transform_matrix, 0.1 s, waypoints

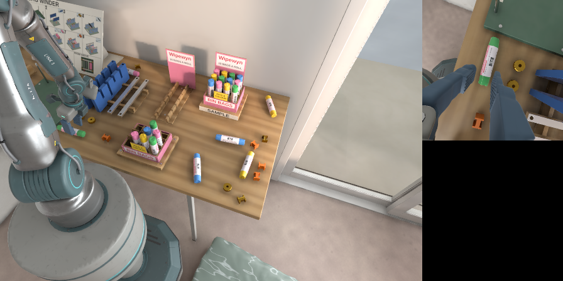R 314 236 56, -1 32 -95, 100 3 -1, 34. Base. Camera -124 -458 827, 57 18 -80, 33 -94 2
matrix: -0.023 1.000 -0.014 0.314 0.946 0.027 0.324 0.236 0.324 -0.006 -0.946 0.056; gripper: 0.034
base: 0.000 0.000 0.000

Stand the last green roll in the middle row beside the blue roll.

matrix: -0.028 1.000 -0.013 0.313 0.943 0.030 0.331 0.238 0.331 -0.003 -0.944 0.056
base: 0.001 0.000 0.000
